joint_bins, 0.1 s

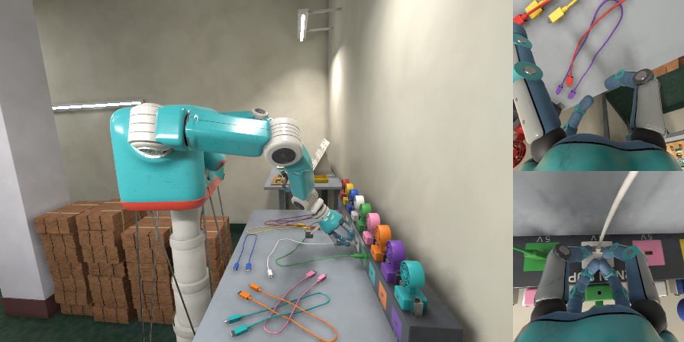R joints 87 12 -120 74 38 -51 79, 577 -42 51, 70 1 -71, 53 66 53, 11, tips 0 -18 122, 15 0 121, 0 7 117, -4 0 116. L joints 78 67 -96 107 87 -63 64, 426 306 120, 0 0 -100, -99 -14 0, 26, tips 0 20 111, 96 0 108, 0 -20 111, -96 0 109. Torso joints 519. Base. Camera 318 -886 465, -6 98 -19, 100 5 -5

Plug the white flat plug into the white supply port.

128 128 128 126 129 129 127 0 128 129 127 127 128 127 128 128 127 129 128 127 128 128 128 128 128 128 128 53 128 128 128 128 128 128 128 128 128 128 128 128 128 128 128 128
